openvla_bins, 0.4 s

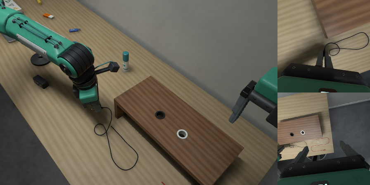R 224 80 402, -4 66 75, 67 58 -47, 110. L -137 47 754, 13 63 76, 18 74 -65, 7. Camera 1470, 4 -66 -75

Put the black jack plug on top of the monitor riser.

128 128 128 128 128 128 255 128 124 124 128 131 132 0
